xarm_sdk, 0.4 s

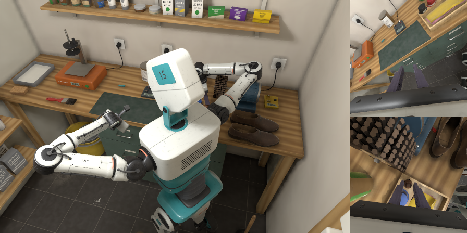R 311 -441 85, -15 -20 -97, -81 59 0, 33. L 406 110 184, 53 -37 -76, -84 -33 -42, 33. Base. Camera -486 425 1149, 55 -42 -72, -62 -78 -3
right.set_servo_cartesian([311.2, -440.7, 84.8, 179.9, -14.5, -125.9])
right.set_gripper_position(218)
left.set_servo_cartesian([405.7, 109.7, 184.4, -151.2, -29.3, -83.7])
left.set_gripper_position(222)
base.move(0.0, 0.0, 0.0)

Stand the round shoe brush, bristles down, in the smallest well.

right.set_servo_cartesian([324.7, -424.8, 148.6, 180.1, -16.0, -124.4])
right.set_gripper_position(457)
left.set_servo_cartesian([405.6, 109.5, 184.5, -151.2, -29.3, -83.7])
